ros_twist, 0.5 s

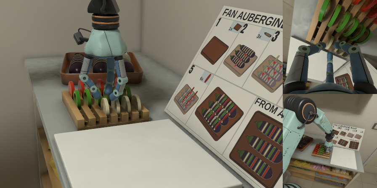R 459 -201 73, 0 0 -100, 100 0 0, 26, tips 0 -21 146, 18 10 147, -18 11 147. Base. Camera 246 -970 346, 34 88 -33, 93 -36 2

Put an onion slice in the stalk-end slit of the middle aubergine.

twist: {linear: {x: 0.000, y: 0.000, z: -0.035}, angular: {x: 0.00, y: 0.00, z: 0.00}}
gripper: {position: 0.009}
thumb: {thumb_x: 0.000, thumb_y: 0.017, thumb_z: 0.000}
index: {index_x: -0.016, index_y: -0.007, index_z: 0.000}
middle: {middle_x: 0.017, middle_y: -0.010, middle_z: 0.000}
cmd_vel: {linear: {x: 0.000, y: 0.000}, angular: {z: 0.000}}
